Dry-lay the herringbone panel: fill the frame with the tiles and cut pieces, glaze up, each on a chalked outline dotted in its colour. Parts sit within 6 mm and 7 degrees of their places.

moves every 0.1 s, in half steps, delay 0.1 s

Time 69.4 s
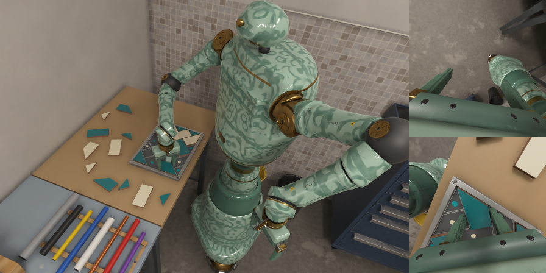C545 R477745447501600499410500457055e474681520 L560705345500600501461499592110e599588343

R469464529500490500500
R451478545500484500500
R437492559500480500500
R426498568500476500500
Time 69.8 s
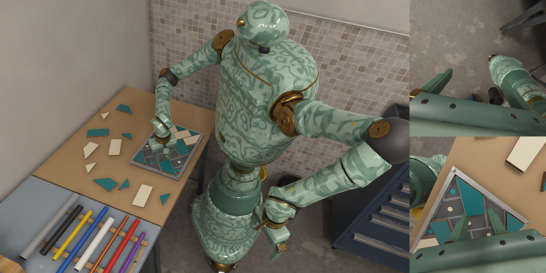C545 R471738453501600499413500450043e470676526 L560705345500600501461499592110e599588343

R422498575500474500500
R418498576500472500500e502482558
R418500576500472500500
R421500576500472500500
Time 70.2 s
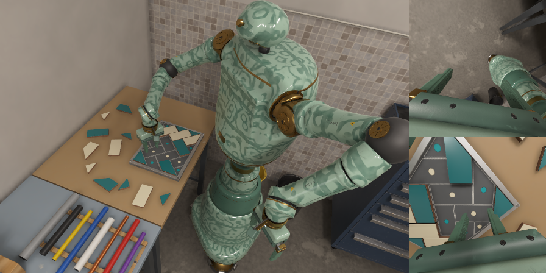C545 R455738468501600499424500435043e470672539 L560705345500600501461499592110e599588343

R422498575500472500500
R422498575500472500500
R419498575500474500500
R428502569500476500500
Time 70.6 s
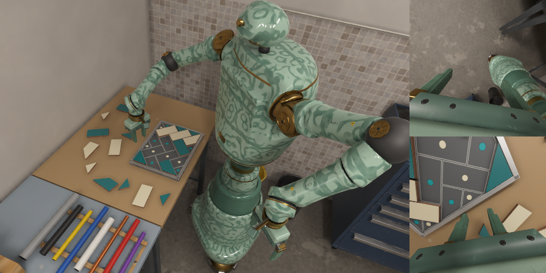C545 R439738483501600499438500421043e471667547 L560705345500600501461499592110e599588343

R439506558500478503500
R456516543501482501500
R469522529500490500500
R486516514500496500500
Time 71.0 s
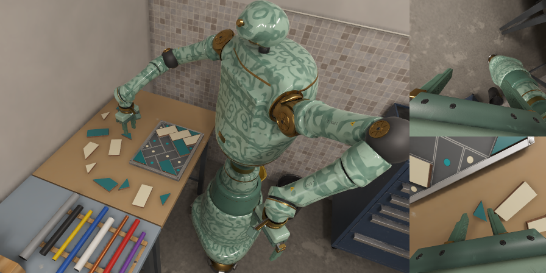C545 R426740496501600499451500413043e471666550 L560704345500600501461499592110e599588343

hold
R501500499
hold
hold
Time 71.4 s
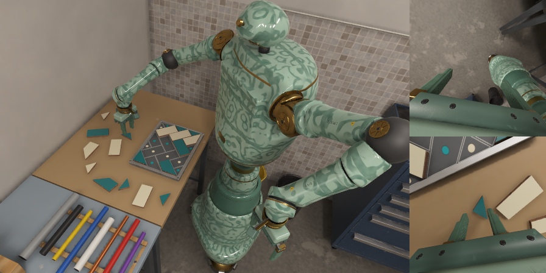C545 R424742498502600499453500412043e471666549 L560705345500600501461499592110e599588343

hold
hold
R499514499501498501500
R497530497
R497532497
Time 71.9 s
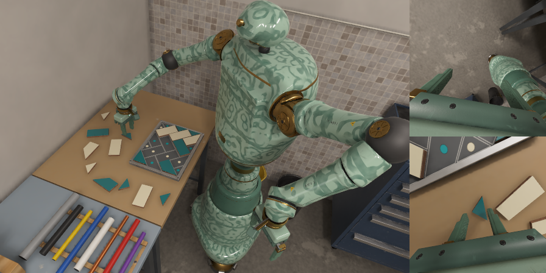C545 R424744497501600499454500411043e471667548 L561705345500600501461499592110e599588343

R499524499
R500514500
R500508500499502501480
R500504500
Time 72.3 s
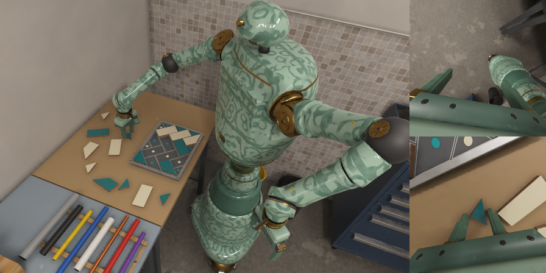C545 R423749497501600499453500412043e471670546 L560705345500600501461499592110e599588343

R500502500500500500500
hold
R500498500
R501486501
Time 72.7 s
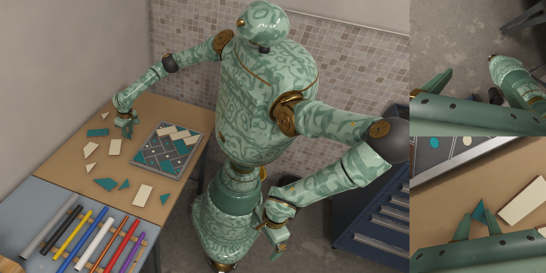C545 R423749497501600499453500412033e471670546 L561705345500600501461499592110e599588343

R504470501500498500500
R523458497500486500500
R544454489500472500500
R570466485500456500500
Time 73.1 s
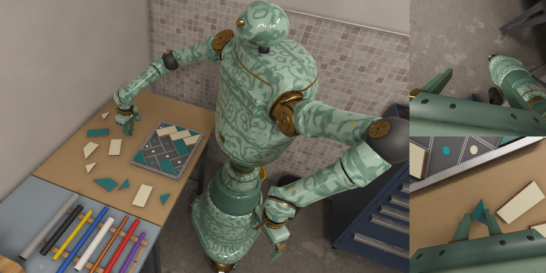C545 R426743496500600499459499409033e471668549 L560705345500600501461499592110e599588343

R593480481501442499500
R608492477501432499500
R616498475501426499500
R618502475501424499500
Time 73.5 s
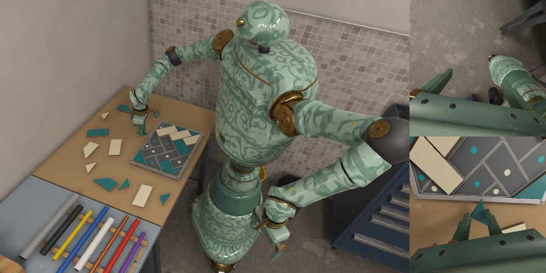C545 R445739492500600500500500400033e474666556 L560705345500600501461499592110e599588343

R621502475501424499500
R621502475500424497500
R618502475500426497500
R618502475499426499500
